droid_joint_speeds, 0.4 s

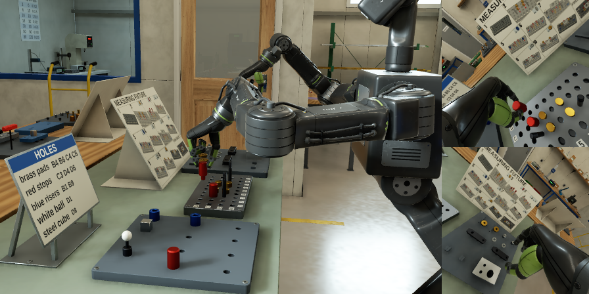R joints 51 74 -13 110 79 -96 19, 432 -406 222, 0 0 -100, 100 9 0, 28, tips 15 17 124, 15 76 125, 6 44 75, -10 40 66, -21 39 60. L joints 85 31 -80 108 54 -85 68, 510 57 94, 0 1 -100, -99 14 1, 8, tips 15 -31 124, 15 -63 125, 7 -44 63, -10 -42 56, -22 -42 51. Torso joints 409. Base. Camera 296 1172 399, 14 -96 -22, -99 -15 2

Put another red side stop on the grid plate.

[0.00, 0.00, 0.00, 0.00, 0.00, 0.00, 0.00, 0.70, 0.000, 0.000, 0.000, 0.000, 0.000, 0.000, 0.000, 0.000, 0.000, 0.000, 0.000, 0.000, 0.000, 0.000, 0.000, -0.14, -0.14, -0.09, -0.09, -0.19, 0.06, 0.10, 1.00, 0.000, 0.000, 0.000, 0.000, 0.000, 0.000, 0.000, 0.000, 0.000, 0.000, 0.000, 0.000, 0.000, 0.000, 0.000, 0.000, 0.000, 0.000, 0.000]
